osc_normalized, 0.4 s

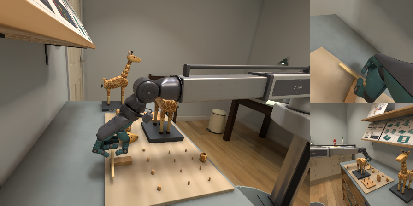R 861 336 46, -10 -3 -99, 93 34 -10, 3, tips 17 32 104, 18 64 105, 6 36 86, -8 31 78, -18 32 70. Camera 732 745 354, 4 -96 -28, -99 -7 10

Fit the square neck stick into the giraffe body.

[-0.021, 0.068, 0.062, 0.061, -0.072, 0.254, 0.93, 0.000, 0.000, 0.000, 0.000, 0.000, 0.000, 0.000, 0.000, 0.000, 0.000, 0.000, 0.000, 0.000, 0.000, 0.000]
